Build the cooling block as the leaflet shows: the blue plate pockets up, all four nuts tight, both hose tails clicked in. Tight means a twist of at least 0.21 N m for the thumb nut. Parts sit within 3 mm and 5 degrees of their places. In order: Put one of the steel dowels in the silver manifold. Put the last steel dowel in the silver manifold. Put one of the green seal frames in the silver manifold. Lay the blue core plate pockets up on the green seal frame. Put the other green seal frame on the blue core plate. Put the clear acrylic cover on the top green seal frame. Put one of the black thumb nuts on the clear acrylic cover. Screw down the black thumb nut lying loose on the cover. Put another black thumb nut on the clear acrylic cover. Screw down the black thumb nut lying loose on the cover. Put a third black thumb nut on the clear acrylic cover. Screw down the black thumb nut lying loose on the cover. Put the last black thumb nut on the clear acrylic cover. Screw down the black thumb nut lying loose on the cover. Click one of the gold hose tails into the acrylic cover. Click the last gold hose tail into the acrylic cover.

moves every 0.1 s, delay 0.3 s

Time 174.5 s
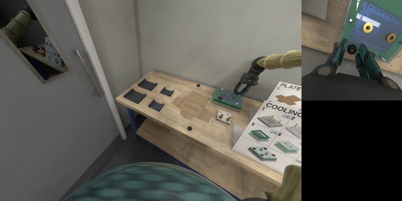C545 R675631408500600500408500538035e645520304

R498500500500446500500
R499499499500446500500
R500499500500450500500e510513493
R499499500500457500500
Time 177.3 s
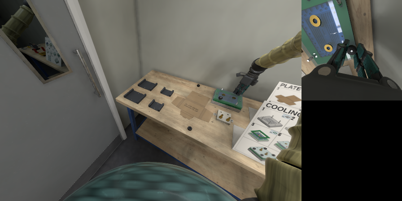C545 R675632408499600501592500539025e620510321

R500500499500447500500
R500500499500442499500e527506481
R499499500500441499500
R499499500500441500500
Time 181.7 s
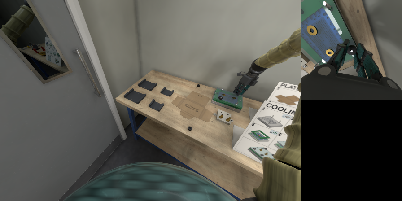C545 R674632408500600500597500525025e617510323

hold
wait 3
R499498500500484500510
R499497500500467500500
R500498499500454500500
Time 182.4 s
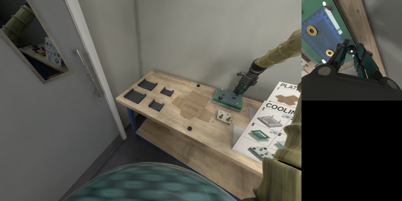C545 R675632408500600500597500524025e617510323

R500500498500446499500e527504481
R500500499500442499500
R500499500500440500500
R499499500500441500500e528511482
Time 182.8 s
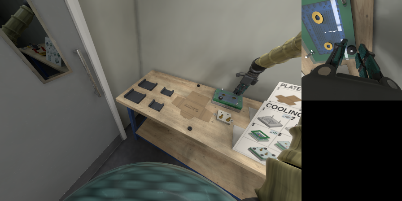C545 R675631408500600500579500562035e622510319

R499500500500441500500
R499500500500441500500
R499500500500441500500e524514485
R499499500500442499500
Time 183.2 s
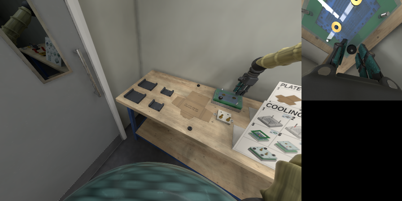C545 R675631408500600500502500600035e634513311

R500499499500444499500
R499499500500444500500e520517487
R499500500500444500500
R500500499500444500500
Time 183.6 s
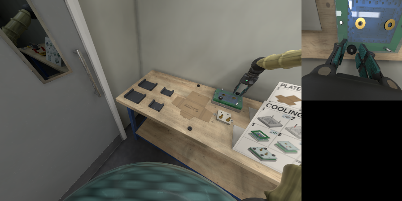C545 R675632408500600500424500565035e644519305

R499500500500445500500
R498499500500446500500e514516491
R498499500500446499500
R500499499500449499500
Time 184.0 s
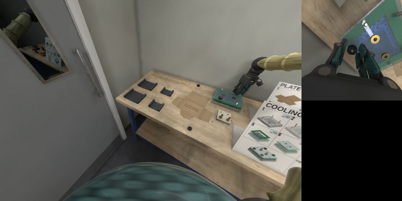C545 R675632408500600500401500487035e651525300

R500500500500457500500
R499500500500476500483
R499499500500506500500e501501499
R499498500500531500500
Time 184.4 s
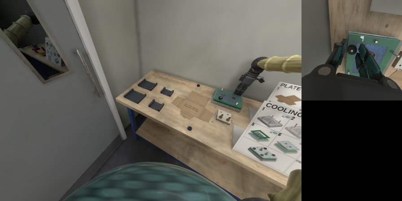C545 R675631408500600500440500420035e656531297

R499498500501546500500
R499498500501553500500
R499498500500554500500e489487507
R499498500500554500504
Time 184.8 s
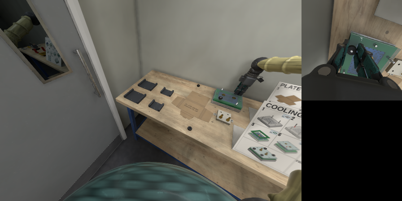C544 R675632408500600499440500420025e657532297

R499498500500555500500
R500498500500557500500e484486511
R500498500500557500500
R500498500500556500500
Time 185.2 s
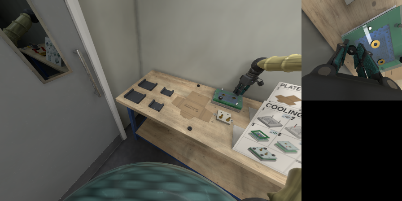C545 R675632408500600500401500486025e652526299

R500498500500558500500e480485514
R499498500500559500500
R500498500500560500500
R500498500500559500500e476488517
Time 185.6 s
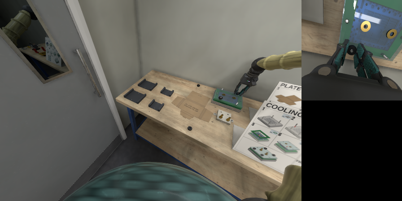C544 R675632408500600500424500565025e644519304

R500498500500559500500
R500498500500559500500
R500498500499560500500e472493519
R499498500499559500500
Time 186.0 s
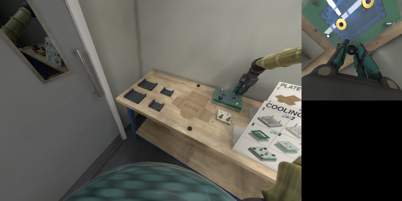C545 R675632408500600500503500600025e635514311

R500498499499551500500
R500497499499540499510
R500497499499513499500
R499498499500483499500e509500493
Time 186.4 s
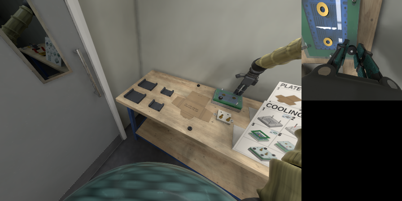C545 R675632408499600500579500561025e624510318

R499500499500460500500
R500501499499447500500
R500500500500442499500e528506482
R499499501500441499500
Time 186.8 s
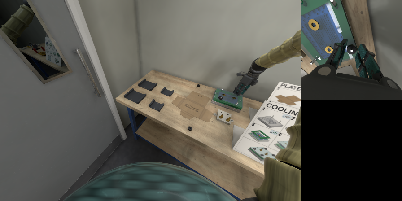C545 R675631408500600500590500543035e620510321

R499498500500440500500
R499500500500440500500e528513481
R500500499500441500500
R500500499500441500500
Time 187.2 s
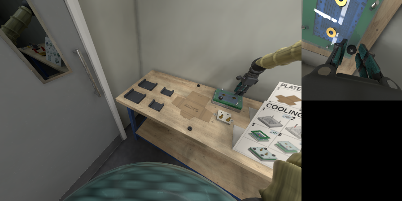C545 R675632408500600500529500596035e631512313

R499499500500442500500e522515486
R498499500500442499500
R499499500500443499500
R499500500500444500500e518516488
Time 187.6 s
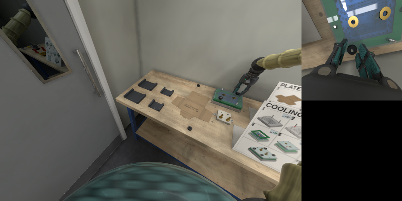C545 R675632408500600500444500583035e642517306

R499500500500445500500
R500500499500446500500
R499499500500445500500e513515491
R499499500500445500500
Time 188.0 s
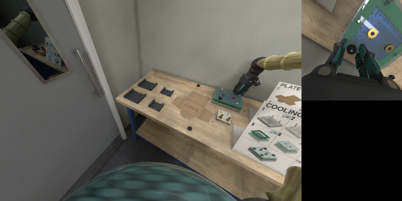C545 R675632408500600500401500511035e650524301

R500499500500449499500
R500500499500456499500e509511494
R498499500500470500483
R499499500500499500500
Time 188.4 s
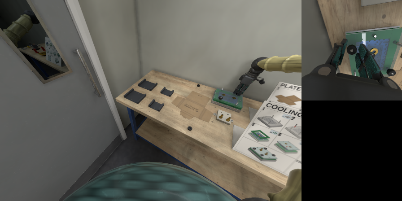C545 R675632408500600500424500435035e656530297

R499499500500527500500
R499499500501544500500e494491504
R499499500501552500500
R500499500500554500500
